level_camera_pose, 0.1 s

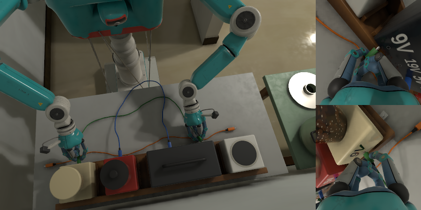R -293 773 62, 11 74 -66, -11 67 74, 0, tips 0 16 97, 11 0 124, 0 -16 74, -10 0 123. L 172 815 143, 27 59 -76, 21 -80 -56, 0, tips 0 -16 97, 6 0 122, 0 15 73, -6 0 122. Base. Camera 840, 0 94 33, 100 -1 0
R427693266511574434489567574000t500500500i500500500m500500500r500500500 L543704286527559424521420444000t500500500i500500500m500500500r500500500 B500500500

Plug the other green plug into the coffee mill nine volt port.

R427693265511574434489567574000t500508488i487500494m500498505r513500493 Lt500492487i508500500m500502505r492500500
